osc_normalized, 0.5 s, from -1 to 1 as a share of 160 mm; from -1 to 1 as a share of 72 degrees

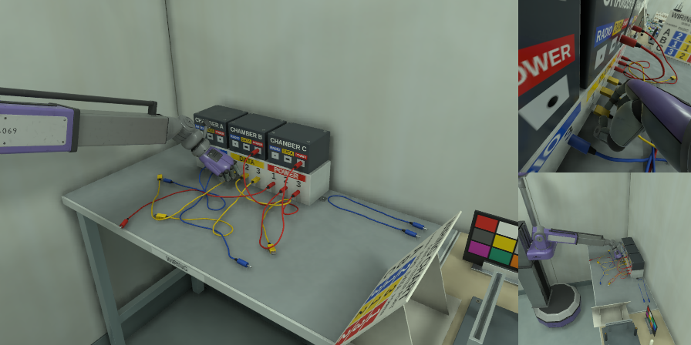R 853 73 784, 39 11 -91, 19 -98 -4, 0, tips 18 34 104, 19 61 104, 7 33 73, -8 29 66, -17 31 58. Base. Camera 71 -849 1423, 62 63 -46, 70 -71 -2

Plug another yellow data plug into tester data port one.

[0.010, 0.002, 0.001, -0.003, -0.005, 0.000, 1.00, 0.002, 0.013, -0.006, 0.002, -0.017, -0.006, 0.000, -0.001, -0.014, 0.003, 0.000, -0.009, 0.000, -0.001, -0.009, 0.000, 0.000, 0.000]
